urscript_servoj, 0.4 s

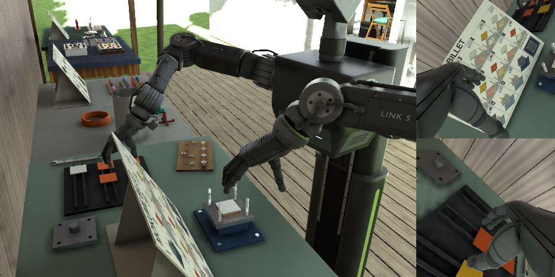R joints 110 62 -123 111 56 -57 75, 544 -300 89, -1 0 -100, 97 -22 -1, 56, tips 13 5 105, 20 74 106, 6 74 106, -8 33 56, -18 33 50. L joints 129 67 -114 122 100 -57 15, 458 199 243, 0 0 -100, -77 64 0, 81, tips 13 10 103, 18 -89 104, 3 -90 105, -11 -90 102, -24 -88 86. Torso joints 691. Base. Camera 854 658 619, -49 -76 -42, -84 54 0
servoj([1.9272, 1.0821, -2.1546, 1.9401, 0.9830, -1.0029, 1.3118]) # right
rq_move(79) # right
set_thumb([0.013, 0.005, 0.105]) # right
set_index([0.020, 0.074, 0.106]) # right
set_middle([0.006, 0.074, 0.106]) # right
set_ring([-0.008, 0.033, 0.056]) # right
set_little([-0.018, 0.033, 0.050]) # right
servoj([2.2567, 1.1759, -1.9822, 2.1259, 1.7500, -1.0012, 0.2532]) # left
rq_move(0) # left
set_thumb([0.013, 0.010, 0.103]) # left
set_index([0.018, -0.089, 0.104]) # left
set_middle([0.003, -0.090, 0.105]) # left
set_ring([-0.011, -0.090, 0.102]) # left
set_little([-0.024, -0.088, 0.086]) # left
set_torso([0.691])
set_base([0.000, 0.000, 0.0000])

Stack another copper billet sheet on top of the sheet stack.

servoj([1.8116, 1.0734, -2.1464, 1.7234, 0.9834, -0.8378, 1.1964]) # right
rq_move(78) # right
set_index([0.020, 0.073, 0.106]) # right
set_little([-0.018, 0.033, 0.049]) # right
servoj([2.2611, 1.1745, -1.9787, 2.1223, 1.7571, -1.0074, 0.2507]) # left
set_torso([0.688])
